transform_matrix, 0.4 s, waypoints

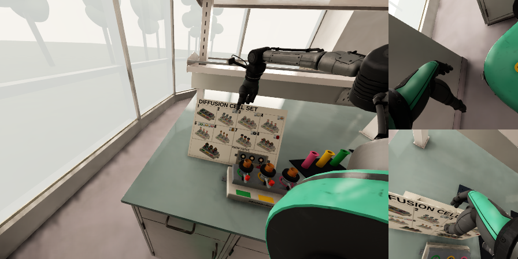R 496 -548 1099, -14 34 -93, 49 -79 -36, 57, tips 15 11 125, 23 82 125, 7 82 126, -10 40 66, -22 39 59. L 131 312 419, -13 16 -98, -99 7 14, 96, tips 15 12 123, 21 -106 124, 4 -106 125, -13 -107 122, -28 -104 102. Base. Head -32 28. Camera 124 -48 1337, 70 -47 -55, -53 -85 5
right matrix: 0.861 0.489 -0.137 0.496 0.505 -0.794 0.338 -0.548 0.057 -0.361 -0.931 1.099; gripper: 0.057; thumb: 0.015 0.011 0.125; index: 0.023 0.082 0.125; middle: 0.007 0.082 0.126; ring: -0.010 0.040 0.066; little: -0.022 0.039 0.059
left matrix: -0.087 -0.987 -0.131 0.131 -0.985 0.066 0.161 0.312 -0.151 0.143 -0.978 0.419; gripper: 0.096; thumb: 0.015 0.012 0.123; index: 0.021 -0.106 0.124; middle: 0.004 -0.106 0.125; ring: -0.013 -0.107 0.122; little: -0.028 -0.104 0.102
base: 0.000 0.000 0.000
head: -0.558 0.490

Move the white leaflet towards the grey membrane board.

right matrix: 0.861 0.489 -0.137 0.492 0.505 -0.794 0.339 -0.544 0.057 -0.361 -0.931 1.135; thumb: 0.015 0.011 0.124; middle: 0.007 0.083 0.126; little: -0.021 0.039 0.059
left matrix: -0.087 -0.988 -0.131 0.131 -0.985 0.066 0.161 0.312 -0.151 0.143 -0.978 0.419
